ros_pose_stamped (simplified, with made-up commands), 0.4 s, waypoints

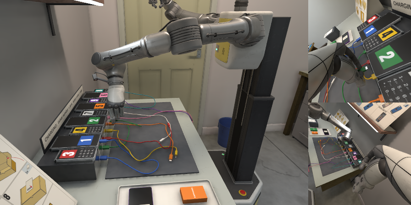R 477 -169 519, -13 12 -98, 72 69 0, 12, tips 16 31 122, 18 71 124, 7 47 80, -11 44 71. L 671 407 80, 1 -1 -100, 18 -98 1, 0, tips 18 -40 122, 20 -62 123, 7 -49 67, -11 -47 60. Base. Camera 516 1117 487, -1 -91 -41, -100 1 0
right_pose: {position: {x: 0.4772, y: -0.1693, z: 0.5194}, orientation: {x: -0.390, y: -0.917, z: -0.032, w: 0.082}}
right_gripper: {position: 0.0124}
right_thumb: {thumb_x: 0.0164, thumb_y: 0.0308, thumb_z: 0.1222}
right_index: {index_x: 0.0179, index_y: 0.0714, index_z: 0.1239}
right_middle: {middle_x: 0.0071, middle_y: 0.0473, middle_z: 0.0800}
right_ring: {ring_x: -0.0107, ring_y: 0.0437, ring_z: 0.0708}
left_pose: {position: {x: 0.6713, y: 0.4066, z: 0.0802}, orientation: {x: 0.996, y: 0.093, z: 0.006, w: 0.006}}
left_gripper: {position: 0.0000}
left_thumb: {thumb_x: 0.0179, thumb_y: -0.0396, thumb_z: 0.1218}
left_index: {index_x: 0.0202, index_y: -0.0615, index_z: 0.1232}
left_middle: {middle_x: 0.0071, middle_y: -0.0486, middle_z: 0.0675}
left_ring: {ring_x: -0.0107, ring_y: -0.0471, ring_z: 0.0600}
base: {forward: 0.0000, left: 0.0000, turn_left: 0.000}

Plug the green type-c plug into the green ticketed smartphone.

right_pose: {position: {x: 0.4779, y: -0.1691, z: 0.5191}, orientation: {x: -0.390, y: -0.917, z: -0.032, w: 0.083}}
right_gripper: {position: 0.0119}
right_thumb: {thumb_x: 0.0165, thumb_y: 0.0301, thumb_z: 0.1222}
right_index: {index_x: 0.0179, index_y: 0.0713, index_z: 0.1238}
right_middle: {middle_x: 0.0071, middle_y: 0.0470, middle_z: 0.0796}
right_ring: {ring_x: -0.0108, ring_y: 0.0439, ring_z: 0.0706}
left_pose: {position: {x: 0.6773, y: 0.4084, z: 0.0793}, orientation: {x: 0.996, y: 0.093, z: 0.007, w: 0.006}}
left_thumb: {thumb_x: 0.0209, thumb_y: -0.0626, thumb_z: 0.1108}
left_index: {index_x: 0.0229, index_y: -0.0406, index_z: 0.1106}
left_middle: {middle_x: 0.0071, middle_y: -0.0478, middle_z: 0.0681}
left_ring: {ring_x: -0.0107, ring_y: -0.0472, ring_z: 0.0600}
base: {forward: 0.0001, left: 0.0000, turn_left: 0.000}
